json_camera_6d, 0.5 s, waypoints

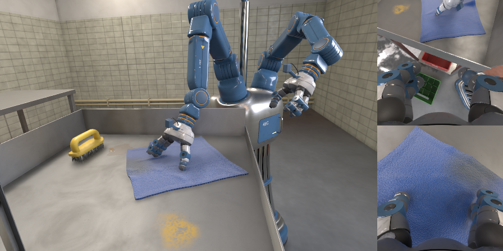R -64 102 715, -42 89 -19, -77 -24 59, 112, tips 0 -64 118, 15 70 117, -16 70 118. L 310 -66 722, -61 79 7, -29 -30 91, 60, tips 0 42 116, 15 -41 117, -15 -41 117. Camera 1275, -4 -95 -32
{"right": {"position": [-0.064, 0.102, 0.715], "rotation": [-0.483, -0.393, -0.782, -0.768, -0.238, 0.594], "gripper": 0.112, "thumb": [0.000, -0.064, 0.118], "index": [0.015, 0.070, 0.117], "middle": [-0.016, 0.070, 0.118]}, "left": {"position": [0.310, -0.066, 0.722], "rotation": [-0.739, -0.536, -0.408, -0.287, -0.297, 0.911], "gripper": 0.060, "thumb": [0.000, 0.042, 0.116], "index": [0.015, -0.041, 0.117], "middle": [-0.015, -0.041, 0.117]}}

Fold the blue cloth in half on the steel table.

{"right": {"position": [-0.094, 0.105, 0.727], "rotation": [-0.479, -0.384, -0.789, -0.770, -0.248, 0.588], "gripper": 0.107, "thumb": [0.000, -0.062, 0.119], "index": [0.015, 0.070, 0.117], "middle": [-0.017, 0.067, 0.118]}, "left": {"position": [0.309, -0.066, 0.721], "rotation": [-0.737, -0.542, -0.404, -0.288, -0.290, 0.913], "gripper": 0.061, "thumb": [0.000, 0.042, 0.116], "index": [0.015, -0.041, 0.117], "middle": [-0.015, -0.041, 0.117]}}
